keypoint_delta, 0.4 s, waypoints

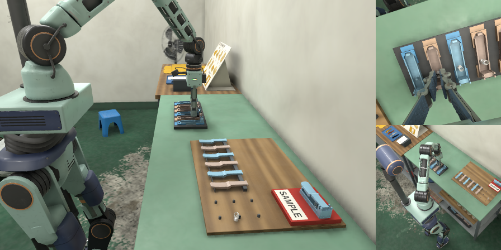R 24 385 1111, 0 100 0, -4 0 100, 10. Base. Camera 435, 0 38 93, 100 0 0

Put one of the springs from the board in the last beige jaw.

R500500500501501489500501511 B501499500
